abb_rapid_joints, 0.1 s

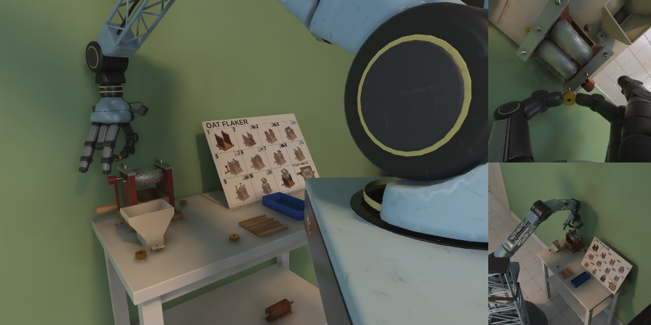R joints 55 48 20 74 -18 60 -112, 656 -560 981, 1 -2 -100, 19 98 -1, 18, tips 0 -23 157, 30 95 176, 0 19 160, -30 107 171. Torso joints 506. Base. Camera 216 295 1155, 9 -97 -22, -100 -9 -4
MoveAbsJ [54.7,48.4,20.1,73.7,-17.7,59.9,-111.6], vmax, fine, tool0;
g_MoveTo 18.3;
Set_thumb [0.0,-22.7,157.1];
Set_index [30.3,94.8,175.7];
Set_middle [0.0,18.9,159.6];
Set_ring [-30.3,107.4,170.7];
Set_torso [506.1];
Set_base [0.0,0.0,0.0];

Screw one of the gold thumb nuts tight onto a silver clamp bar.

MoveAbsJ [55.4,48.1,20.4,74.6,-17.4,59.1,-112.3], vmax, fine, tool0;
g_MoveTo 3.9;
Set_thumb [0.0,-18.0,155.1];
Set_index [30.3,94.4,175.9];
Set_middle [0.0,10.9,156.2];
Set_ring [-30.3,107.7,170.7];
Set_base [-0.1,0.0,0.0];
